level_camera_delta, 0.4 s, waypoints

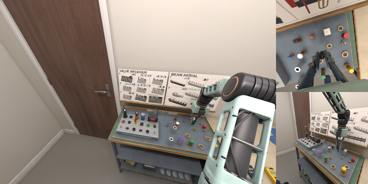R 438 605 487, 0 100 0, 98 0 -18, 19. Base. Camera 714, 0 55 84, 100 0 0

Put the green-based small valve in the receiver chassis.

R356475504500500500494 B500500500
